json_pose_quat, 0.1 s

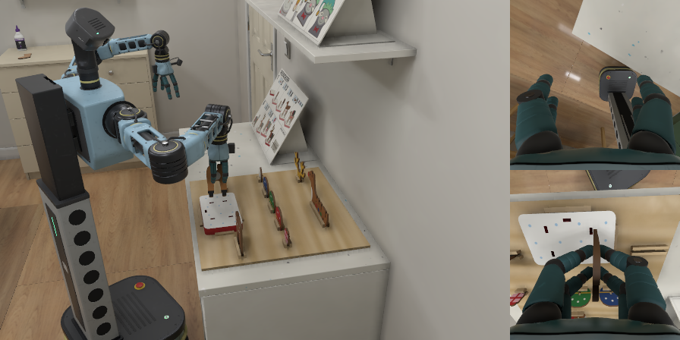R 293 -346 119, -4 3 -100, 49 87 0, 0, tips 19 -7 130, 19 8 130, -19 7 131, -19 -8 130. L 458 278 219, 0 0 -100, 0 -100 0, 112, tips 19 66 131, 19 -66 131, -19 -66 131, -19 66 131. Base. Camera -449 -1502 878, 54 70 -47, 78 -62 -2
{"right": {"position": [0.293, -0.346, 0.119], "rotation": [0.021, -0.253, -0.967, -0.008], "gripper": 0.000, "thumb": [0.019, -0.007, 0.130], "index": [0.019, 0.008, 0.130], "middle": [-0.019, 0.007, 0.131], "ring": [-0.019, -0.008, 0.130]}, "left": {"position": [0.458, 0.278, 0.219], "rotation": [0.000, 1.000, 0.001, -0.001], "gripper": 0.112, "thumb": [0.019, 0.066, 0.131], "index": [0.019, -0.066, 0.131], "middle": [-0.019, -0.066, 0.131], "ring": [-0.019, 0.066, 0.131]}, "base": [0.000, 0.000, 0.000]}

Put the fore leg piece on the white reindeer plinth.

{"right": {"position": [0.288, -0.352, 0.111], "rotation": [0.022, -0.242, -0.970, -0.005], "thumb": [0.019, 0.015, 0.115], "index": [0.019, -0.025, 0.106], "middle": [-0.019, -0.028, 0.104], "ring": [-0.019, 0.025, 0.106]}, "left": {"position": [0.459, 0.278, 0.218]}}
